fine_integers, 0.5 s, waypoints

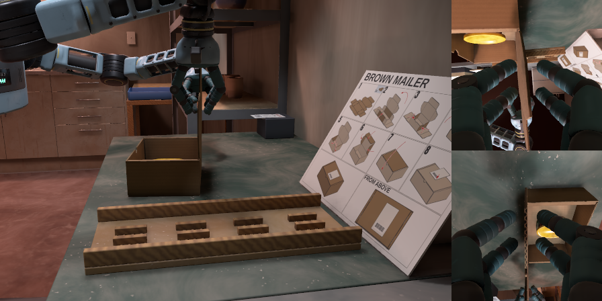R 598 -240 203, -1 17 -98, -100 2 2, 22, tips 19 -19 131, 19 19 131, -19 19 131, -19 -19 131. L 601 66 167, 12 -82 -57, 99 9 8, 21, tips 18 18 131, 19 -18 131, -19 -19 131, -19 19 131. Base. Camera 614 -1045 306, 5 97 -24, 100 -5 0
59776,-23968,20349,-21179,21562,2019,2169,1853,-1908,13094,1857,1880,13092,-1857,1871,13125,-1857,-1882,13103,60071,6641,16747,15727,16439,-7392,2060,1819,1831,13108,1857,-1849,13074,-1857,-1858,13073,-1857,1881,13074,0,0,0

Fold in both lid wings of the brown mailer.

59791,-23982,20336,-21179,21561,2020,274,1853,-885,13097,1857,926,13092,-1857,806,13128,-1857,-906,13105,60067,6640,16741,15726,16435,-7394,339,1818,808,13111,1857,-1071,13074,-1857,-1080,13072,-1857,1103,13074,13,15,-3
